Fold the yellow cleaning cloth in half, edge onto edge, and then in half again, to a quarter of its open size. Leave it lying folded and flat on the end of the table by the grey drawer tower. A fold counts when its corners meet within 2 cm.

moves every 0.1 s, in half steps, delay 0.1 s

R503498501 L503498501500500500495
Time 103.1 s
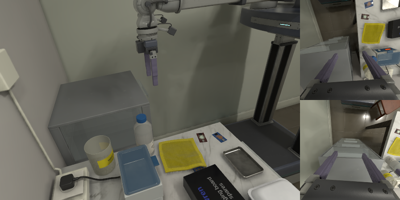C531 R492570460500600500526500403080e515507470 L494570401500600500526500403080e519507407

R515498504 L508498488
R533498509 L516498467503502501487
R547498512 L524496443504504500500
R551496512 L531496424504506500487
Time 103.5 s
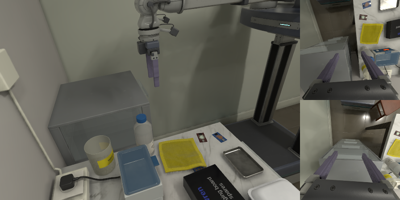C531 R496570461500600500526500403080e518507471 L496570396500600501525501403068e520507404

R537498509 L534496416504508500500
L535498414505508502492
R503498501 L534498414505506502500
L534496414504506500492
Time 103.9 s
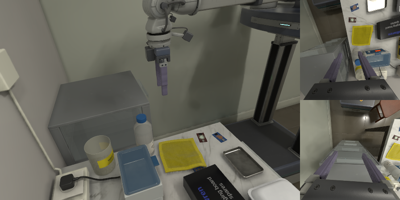C531 R503570462500600500526500403080e525507473 L504570378499600505519505402051e526507387

L534496414504506500500
L536496415505506502494
L534496421505506502500
L530496427503506501495
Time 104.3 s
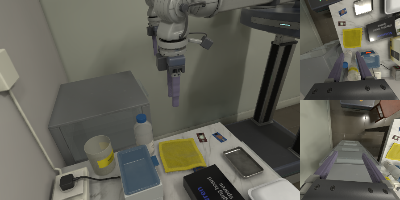C531 R502570462500600500526500403080e525507473 L511570359499600510515510402037e532507368

L527496433503506501500
L524496445503504501500
L516496462502502499500
L508498483
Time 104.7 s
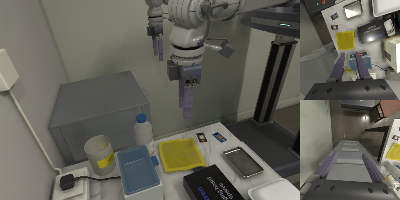C531 R502570462500600500526500403080e525507472 L516570346498599512511512401032e537507354

hold
hold
hold
hold
hold
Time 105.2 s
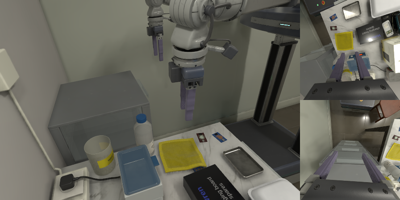C531 R502570462500600500526500403080e525507472 L516570345499599512511512401032e538507352

R502498504
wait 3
R503500501 L501500502
R503508501e502510499 L501508502e502510499
R501520502e500522500 L501520502e502522499
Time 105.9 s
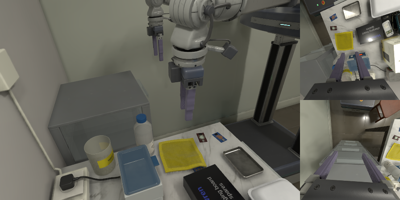C531 R503570462500600500526500403080e525508473 L516570345499599512511512401032e538508352

R501532502e500534500 L503532501e502534499
R501542502e500542500 L503542501e503542501
R500552500e500544500 L501550502e501544502
R500556500e500544500 L501556502e500544504
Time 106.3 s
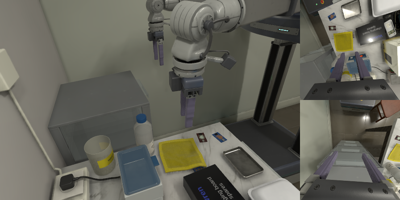C531 R503577462500600500526500403080e526514473 L516577345499599512511512401032e538514352

R503556501e500544500 L501556502e501544502
R503554501e503544501 L501554502e500544500
R501556502e500544500 L500556500e500544500
R501556502e500544500 L500554500e500544500
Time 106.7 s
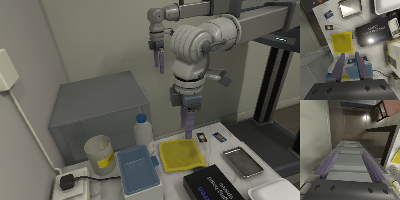C531 R503587462500600500526500403080e526524473 L516587345499599511511511401032e538524352

R501554502e500544500 L501554502e502544499
R501554502e500544500 L503552501e503544501
R501554502e500544500 L503554501e503544501
R501556502e500544500 L501556502e501544502
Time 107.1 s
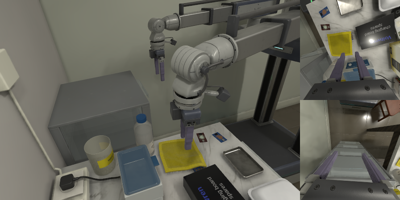C531 R503597462500600500526500403080e525534473 L516597345499599511511512401032e538534352

R501556502e500544500 L501556502e501544502
R501554502e500544500 L501554502e500544500
R500554500e500544500 L501552502e500544500
R502554499e500544500 L500554500e500544500
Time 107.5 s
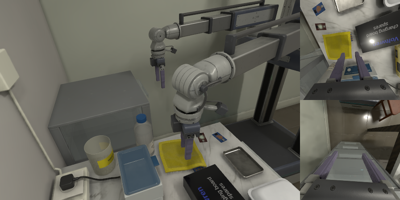C531 R503607462500600500526500403080e525544473 L516607345499599511511511401032e538544352

R503552501e502544499 L500550500e502544499
R501544502e500544500 L501542502e501544497
R501530502e500532500 L501530502e502532499
R501512502e500516500 L503512501e502516499
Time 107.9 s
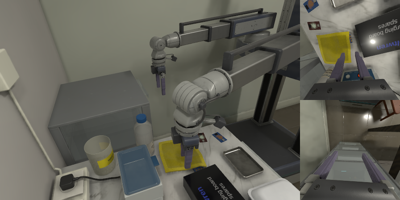C531 R503617462500600500526500403080e526554473 L516617345499599512511512401032e537554352

hold
hold
R500498500
hold
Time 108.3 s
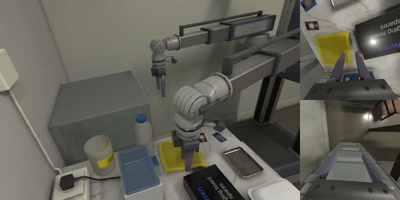C531 R503619462500600500526500403080e526556473 L517618345499599512511512401032e538556352

hold
L501498506
L500498513
L500498513
L500496509
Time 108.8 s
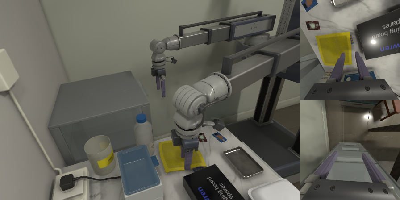C531 R503619462500600500526500403080e525556473 L516619346499599512511512401032e538556353

hold
hold
hold
R501502502 L502502499
R501516502e500520500 L502516499e502520499
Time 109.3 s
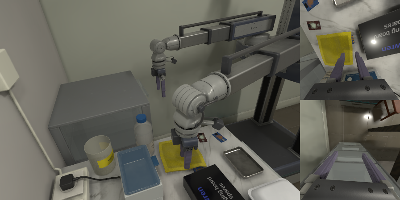C531 R503619462500600500526500403080e525556473 L516619347499599512511512401032e538556354

R501534502e500534500 L501534502e503534501
R501544502e500544500 L501542502e501544502
R501540502e500542500 L501540502e503542501
R502528499e500532500 L500528500e502532499
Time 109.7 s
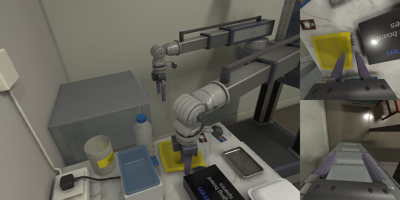C531 R503627462500600500526500403080e525563473 L516626347499599512511512401032e538563354

R502512499
R500498500 L500498500
hold
L501498502
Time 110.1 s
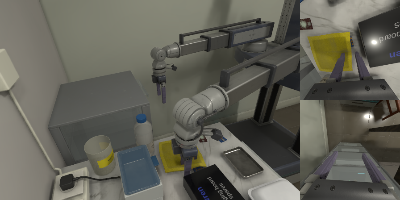C531 R503628462500600500526500403080e525566473 L516628347499599512511512401032e538566354

hold
R501498502
L501498502500500500493
L501498506
L500498509502500499486
L499498512
L500498513503500501479
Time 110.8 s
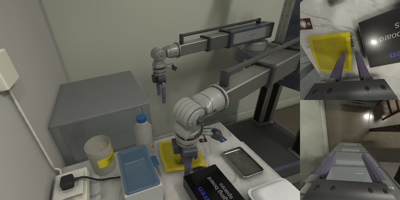C531 R503628462500600500526500403080e525566473 L516628347499599512511512401032e538566354

L500498511
L501498508500500500493
L500498509500500500494
L500498509
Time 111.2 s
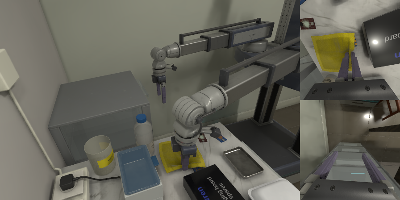C531 R503628462500600500526500403080e525566473 L516628349499599512511513401005e538566356

hold
hold
hold
L500494500509500500500
L501492502519500502500
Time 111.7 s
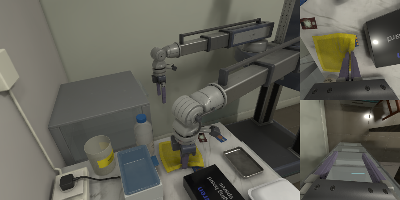C531 R503628462500600500526500403080e525566473 L516628350499599513511513401004e538566357

L501486502526500504500
L502480504532500503500
L499474507536498501500
L499468512537498503500
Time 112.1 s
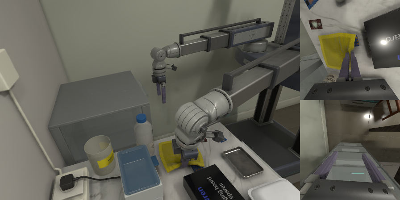C531 R503628462500600500526500403080e525566473 L516626351497595530511530405004e538566347

L497464521537498503500
L497460532533496500500
L493464547528494498500
L489470558521492497500
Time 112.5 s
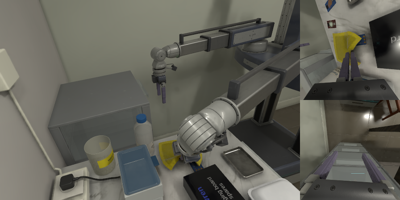C531 R503628462500600500526500403080e525566473 L515619355495584553512554416004e538566338

L488486565509490496500
L490502566497492493500
L493518556484492494500
L491528544475494494500
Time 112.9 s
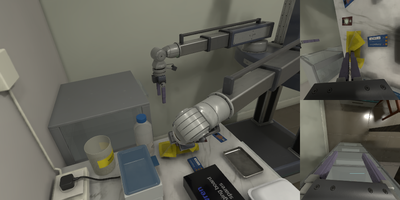C531 R503628462500600500526500403080e525566473 L513616368494580559519559422004e536566346

L495530528471496494500
L497526517472498495500
L500522509475498498500
L502516504478498499500
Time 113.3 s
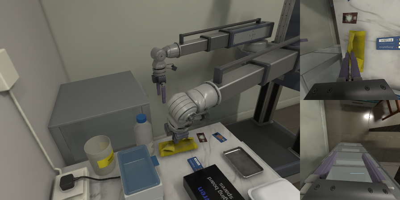C531 R503628462500600500526500403080e525566473 L511623375496591542524542412004e535566362

L501508502487500500500
hold
hold
hold
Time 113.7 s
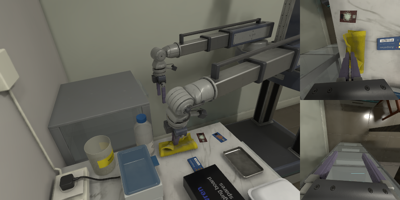C531 R503628462500600500526500403080e525566473 L511625375497594533525532409004e535566368

hold
hold
hold
L503498501
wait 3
L501498502497498508500
L501498502495496518500
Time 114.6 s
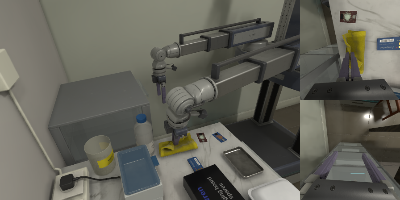C531 R503628462500600500526500403080e525566473 L511625375496595532525532409004e535566368

L503498501490496526500
L502498499483494530500
L502496499476494529500
L503494501472494526500
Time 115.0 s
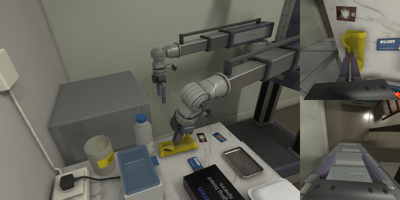C531 R503628462500600500526500403080e525566473 L512625375477595523522528407004e546566372

L503494501468494521500
L501492502466494518500
L500490500466494511500
L502490499463492506500
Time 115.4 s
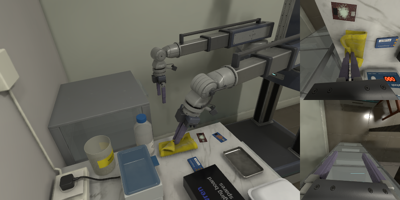C531 R503628462500600500526500403080e525566473 L512624375463593500524509403004e556566385

L502488499462492500500
L501488502462492493500
L500490500466492487500
L500490500469492481500
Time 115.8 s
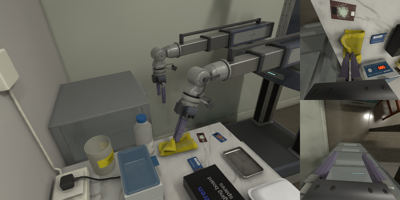C531 R503628462500600500526500403080e525566473 L512622375466590473529482406004e557566400

L502490499471492476500
L502490499477492473500
L502492499482492471500
L501494502489492470500
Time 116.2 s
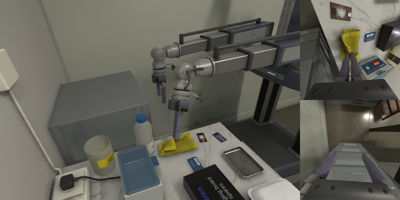C531 R503628462500600500526500403080e525566473 L512621375484587454528460413004e548566410

L501496502493492475500
L501496502497494479500
L502498499499496487500
L502498499
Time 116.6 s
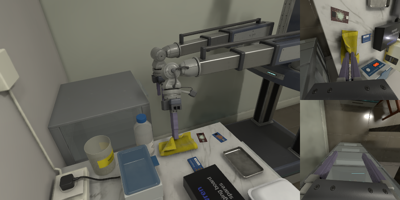C531 R503628462500600500526500403080e525566473 L512620375501587450525451416004e536566412

hold
hold
hold
L502504499504500500500
L501510497511500500500
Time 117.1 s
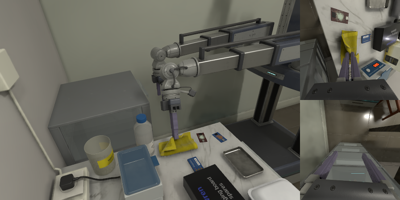C531 R503628462500600500526500403080e525566473 L512620375502587451525452416004e535566412

L500514496515500500500
L501516497518500501500
L501514497518500501500
L501510497514500502528
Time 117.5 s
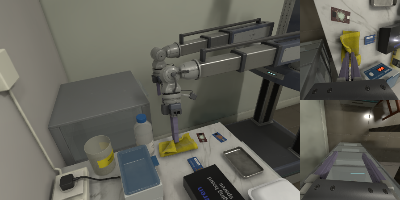C531 R503628462500600500526500403080e525566473 L512624374502592461525462411004e535566407

L500504504
L500500509
L499498512500500500500
L500498511
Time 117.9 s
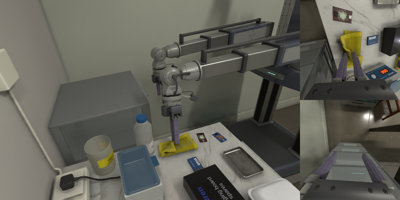C531 R503628462500600500526500403080e525566473 L512625375502594466525466409020e535566404

L501498513
L500498511
L499498507
hold
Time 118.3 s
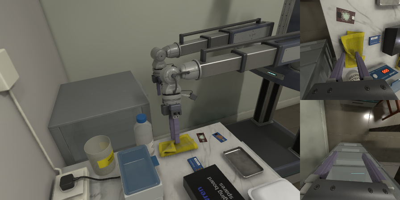C531 R503628462500600500526500403080e525566473 L512625377502594466525467409032e535566406

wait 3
L503496501
R500488500e500490500 L503488501e500490500
R500472500e500474500 L501472502e499474498
R500456500e500460500 L500458500e497460499
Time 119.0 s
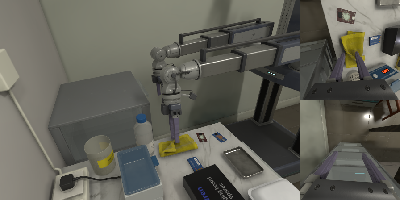C531 R503628462500600500526500403080e525565473 L512624377502594466525466409032e535565406

R503454501e500456500 L500454500e499456498
R503462501e500464500 L502462499e499464498
R501480502e500482500 L503480501e500482500
R500494500 L501494502
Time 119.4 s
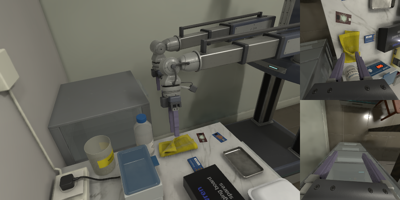C531 R503619462500600500526500403080e525557473 L512616377502594466525467409032e535557406

hold
hold
hold
L501500493505492502500
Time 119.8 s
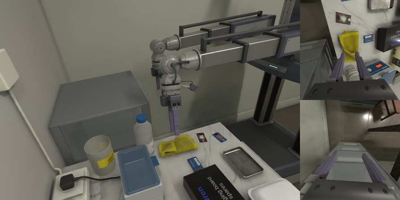C531 R503619462500600500526500403080e525556473 L512615377502594466525466409032e535556406

L500504487510484507500
L499506478515476509500
L500508476517472508500
L499508474517468508500
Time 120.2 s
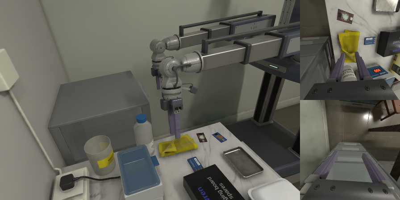C531 R503619462500600500526500403080e525556473 L511617374502596474539475411032e534556400

L499506474518468510500
L497504475519468507500
L499504474518468505500
L499502478517470503500
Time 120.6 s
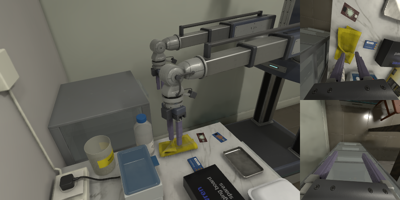C531 R503619462500600500526500403080e525556473 L511619368501599487560489421032e534556388

L500500480515472504497
L499498483512476503497
L500498485512482501497
L500498491507490501500
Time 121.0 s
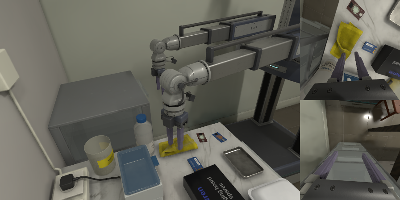C531 R503619462500600500526500403080e525556473 L511619364500600498574498433029e533556378

hold
hold
hold
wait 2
R501502502 L501502502
